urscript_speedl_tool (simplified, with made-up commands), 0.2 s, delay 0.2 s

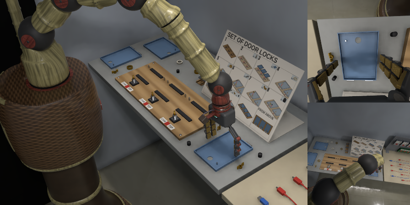R 149 1112 1158, 4 100 -4, -55 6 83, 132. Base. Camera 1959, -6 61 79, 99 10 0

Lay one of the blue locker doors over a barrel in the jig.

speedl(in_tool([0.002, -0.007, 0.027, 0.00, 0.00, 0.00]), a=5)
rq_move(0)
set_base([0.000, 0.000, 0.00])
